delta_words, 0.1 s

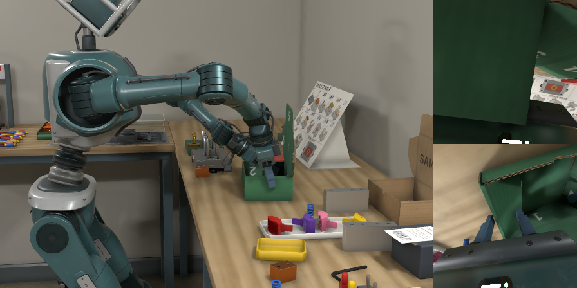R 160 473 1687, 23 95 20, -1 -21 98, 48. L 192 496 1884, 82 57 0, 0 0 100, 2. Base. Camera 1386, 0 21 98, 100 0 0

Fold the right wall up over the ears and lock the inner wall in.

R right 8 down 9 near 3 tipnear 14 cw 1 tipright 12 close 4 L down 6 near 2 tipright 2 close 2 B500500500
